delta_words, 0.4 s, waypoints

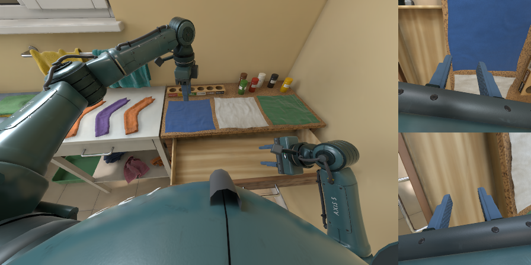R 242 434 255, -31 82 48, -4 -51 86, 45. L -48 313 469, 1 100 0, 14 0 99, 43. Base. Camera 1272, 0 76 65, 100 0 0

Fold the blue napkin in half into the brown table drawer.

R left 55 up 46 away 117 tipnear 22 cw 10 tipright 10 L right 8 down 27 B500500500
